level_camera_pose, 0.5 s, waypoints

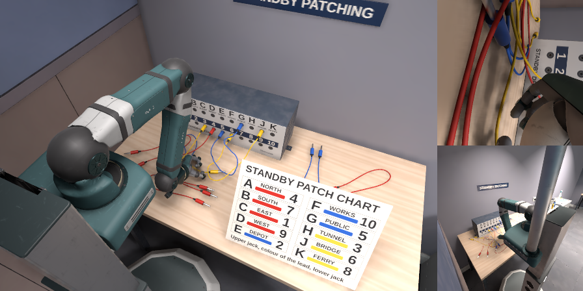R -103 950 693, 71 67 21, -26 -4 97, 17, tips 17 24 106, 17 70 108, 6 44 74. Base. Camera 963, -3 76 65, 100 5 0
R474737423571567521474496597017t500500500i500500500m500500500 B500500500

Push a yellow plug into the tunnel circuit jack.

R482740421573567516482496598017
